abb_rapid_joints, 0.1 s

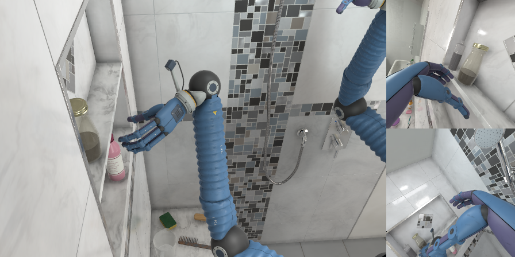R joints 98 19 -13 98 54 -87 98, 600 -126 1903, 30 95 -6, 94 -29 18, 116, tips 15 -27 139, 23 111 142, 6 111 142, -11 112 137. L joints 83 5 -17 77 -67 -116 95, 828 369 1643, 66 63 -42, 64 -76 -13, 86, tips 15 9 141, 23 -92 142, 6 -92 142, -11 -92 138. Torso joints 481. Camera 244 771 2263, 50 -56 -67, -75 -66 -1
T_ROB_R: MoveAbsJ [98.1,19.2,-13.0,98.0,54.3,-87.0,97.9], vmax, fine, tool0;
T_ROB_R: g_MoveTo 116.2;
T_ROB_R: Set_thumb [15.0,-27.0,138.7];
T_ROB_R: Set_index [23.0,110.7,142.2];
T_ROB_R: Set_middle [6.1,111.0,142.1];
T_ROB_R: Set_ring [-10.5,111.5,137.5];
T_ROB_L: MoveAbsJ [83.3,4.9,-17.1,76.7,-66.5,-115.6,94.8], vmax, fine, tool0;
T_ROB_L: g_MoveTo 86.0;
T_ROB_L: Set_thumb [15.1,9.2,140.7];
T_ROB_L: Set_index [23.0,-91.8,142.1];
T_ROB_L: Set_middle [5.8,-91.8,142.0];
T_ROB_L: Set_ring [-10.5,-92.1,137.7];
Set_torso [480.5];

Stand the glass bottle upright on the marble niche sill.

T_ROB_L: MoveAbsJ [88.8,4.3,-14.8,70.8,-69.9,-115.5,90.5], vmax, fine, tool0;
T_ROB_L: g_MoveTo 86.3;
T_ROB_L: Set_thumb [14.9,9.9,140.9];
T_ROB_L: Set_index [22.9,-91.3,141.8];
T_ROB_L: Set_middle [5.7,-91.9,142.0];
T_ROB_L: Set_ring [-10.5,-92.2,137.7];
